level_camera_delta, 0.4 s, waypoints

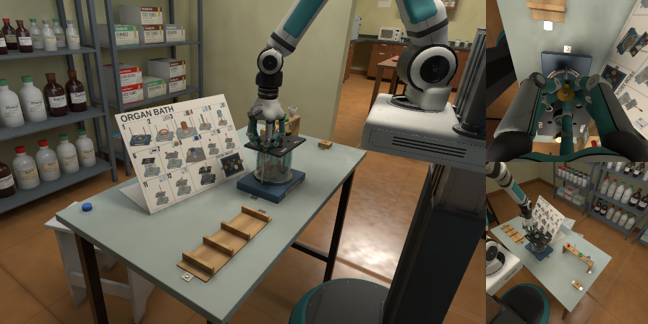R 83 378 930, 0 100 1, -13 -1 99, 22, tips 0 -19 145, 17 -4 144, 9 15 144, -12 16 145, -19 -8 145. Base. Camera 552, 2 43 90, 100 -5 0

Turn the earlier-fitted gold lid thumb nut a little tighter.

R501500500500502500501t500499500i501500500m500501500r499500500l499500501 B500500500
